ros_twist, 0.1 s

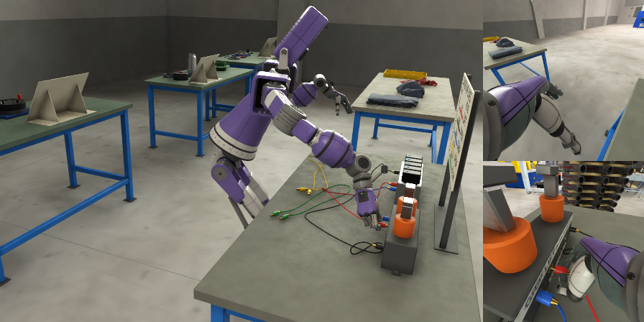R 475 -640 38, 48 -3 -88, -25 -96 -10, 3, tips 18 34 105, 18 58 107, 7 45 63, -10 43 55. L 438 412 179, 35 -35 -87, -71 -70 0, 96, tips 15 12 123, 21 -106 124, 4 -106 125, -13 -107 122. Base. Camera 161 -1958 739, -12 93 -35, 99 13 3

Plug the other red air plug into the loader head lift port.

right_twist: {linear: {x: 0.027, y: -0.004, z: -0.002}, angular: {x: 0.02, y: 0.04, z: -0.10}}
right_gripper: {position: 0.000}
right_thumb: {thumb_x: 0.000, thumb_y: 0.000, thumb_z: 0.000}
right_index: {index_x: 0.000, index_y: 0.000, index_z: 0.000}
right_middle: {middle_x: 0.000, middle_y: 0.000, middle_z: 0.000}
right_ring: {ring_x: 0.000, ring_y: 0.000, ring_z: 0.000}
left_twist: {linear: {x: 0.000, y: 0.000, z: 0.000}, angular: {x: 0.00, y: 0.00, z: 0.00}}
left_gripper: {position: 0.096}
left_thumb: {thumb_x: 0.000, thumb_y: 0.000, thumb_z: 0.000}
left_index: {index_x: 0.000, index_y: 0.000, index_z: 0.000}
left_middle: {middle_x: 0.000, middle_y: 0.000, middle_z: 0.000}
left_ring: {ring_x: 0.000, ring_y: 0.000, ring_z: 0.000}
cmd_vel: {linear: {x: 0.000, y: 0.000}, angular: {z: 0.00}}
